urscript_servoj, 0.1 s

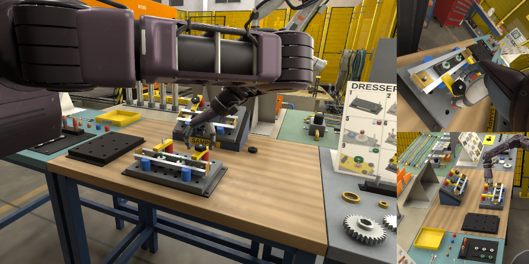R joints 87 55 -105 90 127 -64 -84, 452 -187 86, -1 0 -100, -26 97 0, 50, tips 12 8 105, 20 71 105, 5 70 105, -8 34 55, -18 33 50. Torso joints 701. Base. Camera -150 -433 366, 87 36 -34, 39 -92 2
servoj([1.5140, 0.9528, -1.8249, 1.5690, 2.2129, -1.1179, -1.4591])
rq_move(97)
set_thumb([0.012, 0.008, 0.105])
set_index([0.020, 0.071, 0.105])
set_middle([0.005, 0.070, 0.105])
set_ring([-0.008, 0.034, 0.055])
set_little([-0.018, 0.033, 0.050])
set_torso([0.701])
set_base([0.000, 0.000, 0.0000])

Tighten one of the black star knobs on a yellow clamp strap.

servoj([1.5062, 0.9512, -1.8250, 1.5665, 2.2097, -1.1132, -1.4625])
set_index([0.020, 0.070, 0.105])
set_ring([-0.009, 0.034, 0.055])
set_little([-0.018, 0.033, 0.049])
set_base([0.000, 0.000, 0.0001])
